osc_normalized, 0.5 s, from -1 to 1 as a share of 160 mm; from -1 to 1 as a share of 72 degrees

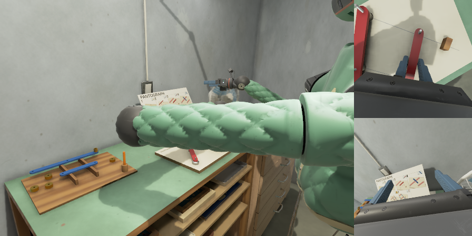R 623 -668 1183, 100 -3 -7, -5 -97 -23, 110. L 510 -348 918, 18 -32 -93, -88 -47 -1, 27. Camera 308 676 1345, 35 -89 -28, -93 -37 0

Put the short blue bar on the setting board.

[0.000, 0.000, 0.000, 0.000, 0.000, 0.000, -1.00, 0.017, 0.023, 0.152, 0.000, 0.000, 0.000, 0.30]
